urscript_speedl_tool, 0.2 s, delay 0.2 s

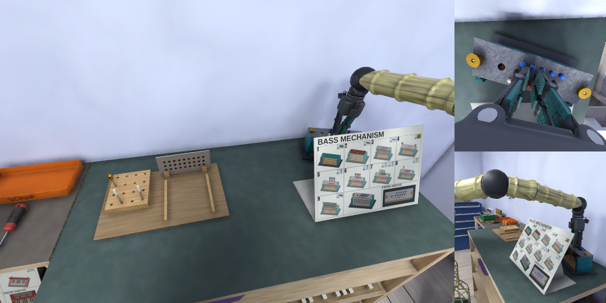R 498 552 791, -3 100 5, 99 4 -13, 15. Base. Head -5 41. Camera 693, 0 65 76, 100 0 0

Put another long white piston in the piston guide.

speedl(in_tool([-0.085, -0.175, -0.032, -0.01, -0.02, -0.06]), a=5)
rq_move(221)
set_base([0.000, 0.000, 0.00])
set_head([0.00, 0.00])
